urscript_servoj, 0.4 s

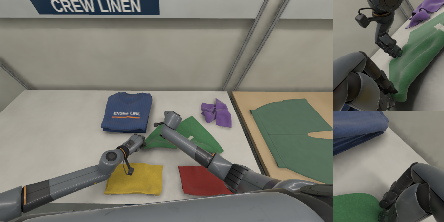R joints 16 13 -44 83 -10 -59 56, 566 -51 840, 2 0 -100, 100 -1 2, 2, tips 16 31 124, 24 50 125, 6 50 125, -13 48 121. L joints 11 62 -70 109 -51 -21 101, 414 101 867, 27 -20 -94, -77 55 -34, 0, tips 12 -40 123, 24 -51 125, 6 -55 126, -13 -47 121. Torso joints 788. Base. Head -5 52. Camera 123 -6 1536, 61 -5 -79, -9 -100 0
servoj([0.2753, 0.2302, -0.7763, 1.4403, -0.1775, -1.0365, 0.9720]) # right
rq_move(249) # right
set_thumb([0.016, 0.031, 0.124]) # right
set_index([0.024, 0.050, 0.125]) # right
set_middle([0.006, 0.050, 0.125]) # right
set_ring([-0.013, 0.048, 0.121]) # right
servoj([0.1929, 1.0846, -1.2155, 1.8972, -0.8888, -0.3617, 1.7586]) # left
rq_move(255) # left
set_thumb([0.012, -0.040, 0.123]) # left
set_index([0.024, -0.051, 0.125]) # left
set_middle([0.006, -0.055, 0.126]) # left
set_ring([-0.013, -0.047, 0.121]) # left
set_torso([0.788])
set_base([0.000, 0.000, 0.0000])
set_head([-0.0857, 0.9085])

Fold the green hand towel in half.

servoj([0.2733, 0.2302, -0.7783, 1.4296, -0.1830, -1.0262, 0.9776]) # right
rq_move(254) # right
set_thumb([0.023, 0.075, 0.102]) # right
set_index([0.021, 0.025, 0.112]) # right
set_middle([0.006, 0.037, 0.118]) # right
servoj([0.1946, 1.0851, -1.2169, 1.8976, -0.8859, -0.3620, 1.7574]) # left
set_thumb([0.022, -0.080, 0.100]) # left
set_index([0.022, -0.025, 0.111]) # left
set_middle([0.006, -0.039, 0.118]) # left
set_ring([-0.013, -0.048, 0.121]) # left
